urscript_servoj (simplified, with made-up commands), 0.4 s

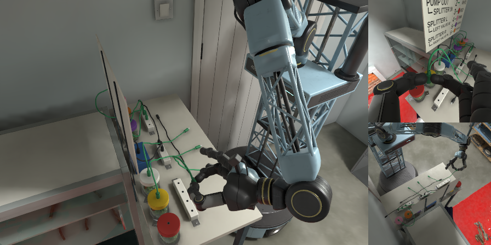R joints -22 57 39 94 92 -101 63, 690 329 1105, 54 -74 -40, -82 -56 -8, 5, tips 0 -17 159, 30 95 176, 0 11 161, -30 95 176. Torso joints 625. Camera 910 665 1678, -36 -65 -67, -88 47 1
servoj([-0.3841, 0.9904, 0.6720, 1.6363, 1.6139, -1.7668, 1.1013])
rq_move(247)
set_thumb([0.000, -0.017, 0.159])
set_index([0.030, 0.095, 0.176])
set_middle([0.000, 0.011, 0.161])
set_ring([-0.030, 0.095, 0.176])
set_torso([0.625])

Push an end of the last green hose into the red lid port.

servoj([-0.5519, 1.1696, 0.3879, 1.5196, 1.4221, -1.7382, 1.0868])
rq_move(255)
set_thumb([0.000, 0.000, 0.148])
set_index([0.030, 0.096, 0.176])
set_middle([0.000, -0.016, 0.142])
set_torso([0.624])
